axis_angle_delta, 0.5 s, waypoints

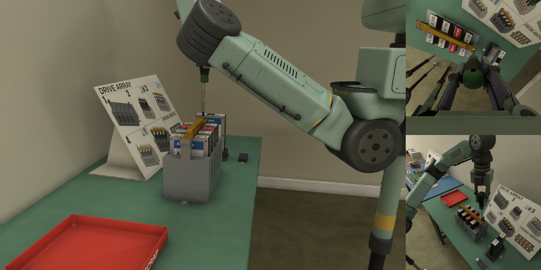R 591 -265 336, 1 -5 -100, 42 -91 5, 31. Base. Camera 406 682 385, 19 -95 -27, -98 -20 1

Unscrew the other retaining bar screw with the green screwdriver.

position: 0.1 0.4 -0.1; rotation: 0.01 -0.05 -1.00 70.1; gripper: 0.1
